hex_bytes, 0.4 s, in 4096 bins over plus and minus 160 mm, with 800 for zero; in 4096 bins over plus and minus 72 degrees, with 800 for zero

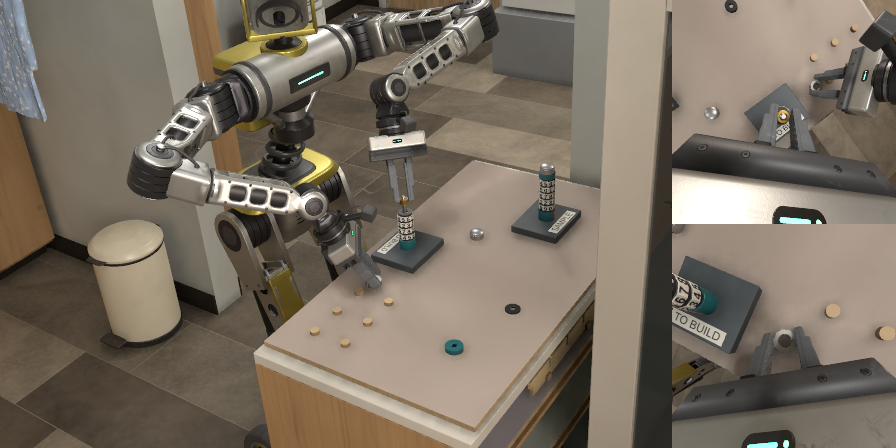R -36 1050 1505, 50 86 0, -1 0 -100, 31. L 36 930 1600, 4 87 -50, -100 0 -9, 17. Base. Camera 1080, -5 52 85, 99 10 0

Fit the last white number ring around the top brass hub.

800800800800800800FFF79E8058B2800800800BCC800800800
